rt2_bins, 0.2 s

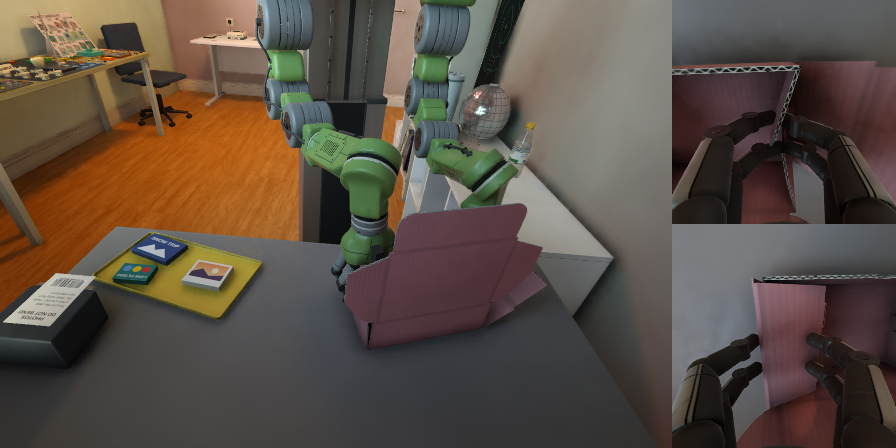R 561 -95 78, 0 9 -100, -4 100 9, 50, tips 19 -34 147, 18 33 147, -18 33 147, -18 -34 147. L 544 119 37, 9 0 -100, 2 100 0, 0, tips 18 -1 141, 18 -15 143, -18 -7 139, -18 8 139. Base. Camera 987 -275 541, -80 21 -57, 21 98 6

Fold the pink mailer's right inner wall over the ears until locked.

0 128 130 125 115 129 128 154 127 127 127 128 128 128 128 128 128 128 128 128 128 128 128 128 128 128 255 128 128 128 128 128 128 128 128 128 128 128 128 128 128 128
